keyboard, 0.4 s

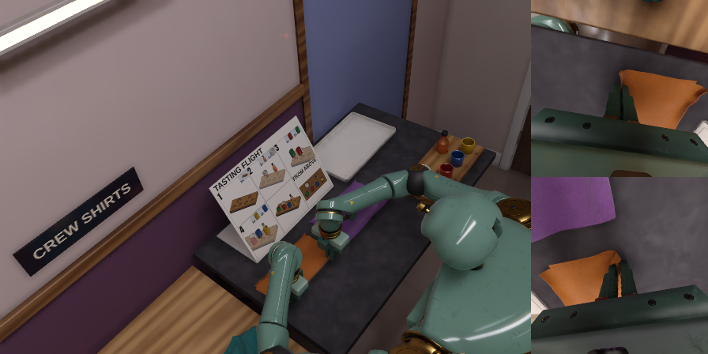R 50 1262 920, -2 100 1, 74 2 -67, 7. L -80 1262 774, 0 100 1, -73 -1 68, 2. Base. Camera 1276, -9 69 71, 99 12 0

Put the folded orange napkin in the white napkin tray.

R> a3 r14 w2 x1 L> a3 r14 w3 x2
